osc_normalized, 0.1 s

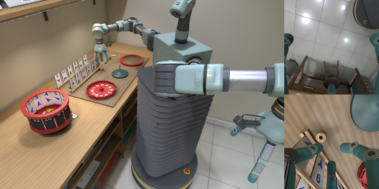R 306 -554 101, 0 1 -100, 21 98 1, 37, tips 0 -27 146, 23 13 146, -23 13 146. L 164 586 340, 0 0 -100, 0 -100 0, 142, tips 0 82 147, 71 -41 147, -71 -41 147. Base. Camera 587 713 759, -36 -71 -61, -90 43 3

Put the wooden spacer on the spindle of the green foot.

[-0.006, -0.016, -0.026, 0.000, 0.000, 0.000, 0.47, 0.000, 0.000, 0.000, 0.000, 0.000, 0.000, 0.000, 0.000, 0.000, 0.000, 0.000, 0.000, 0.000, 0.000, 0.000, -1.00, 0.000, 0.000, 0.000, 0.000, 0.000, 0.000, 0.000, 0.000, 0.000, 0.000, 0.000, 0.000]
